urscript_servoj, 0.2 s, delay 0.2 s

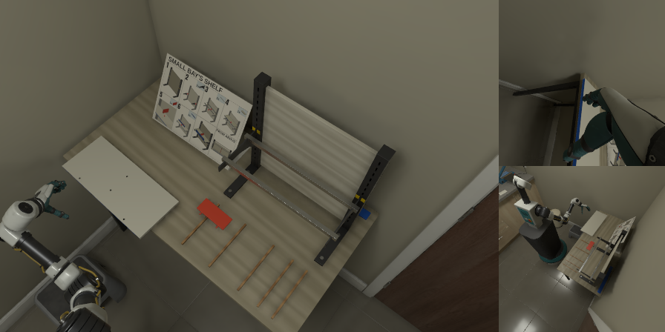R joints 35 13 85 -28 -90 11, 534 -447 79, -26 -42 -87, 85 -53 0, 96, tips 16 -12 123, 21 106 124, 4 106 125, -12 107 121, -28 103 103. Torso joints 278. Base. Camera -360 -256 1410, 27 -44 -86, -84 -54 2
servoj([0.6088, 0.2340, 1.4861, -0.4856, -1.5783, 0.1976])
rq_move(0)
set_thumb([0.016, -0.012, 0.123])
set_index([0.021, 0.106, 0.124])
set_middle([0.004, 0.106, 0.125])
set_ring([-0.012, 0.107, 0.121])
set_little([-0.028, 0.103, 0.103])
set_torso([0.278])
set_base([0.000, 0.000, 0.0000])

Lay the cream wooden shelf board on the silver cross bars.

servoj([0.5096, 0.2007, 1.4798, -0.6174, -1.3707, 0.0439])
rq_move(79)
set_thumb([0.015, 0.010, 0.124])
set_index([0.021, 0.085, 0.126])
set_middle([0.004, 0.088, 0.125])
set_ring([-0.012, 0.087, 0.121])
set_little([-0.027, 0.084, 0.109])
